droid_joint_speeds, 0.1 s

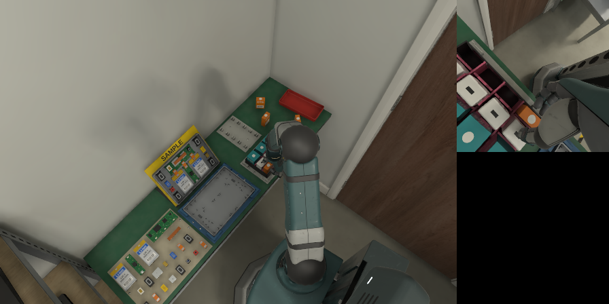R joints 50 39 115 27 133, 372 -344 877, 60 -2 -80, -80 5 -60, 26, tips 15 32 125, 23 73 101, 5 75 107. Torso joints 689. Base. Camera 95 240 2134, 31 -38 -87, -82 -57 -5

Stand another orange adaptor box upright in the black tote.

[-0.28, -0.52, 0.43, 0.09, 0.11, 0.72, 0.000, 0.000, 0.000, 0.000, 0.000, 0.000, 0.000, 0.000, 0.000, 0.001, 0.000, 0.000, 0.00]
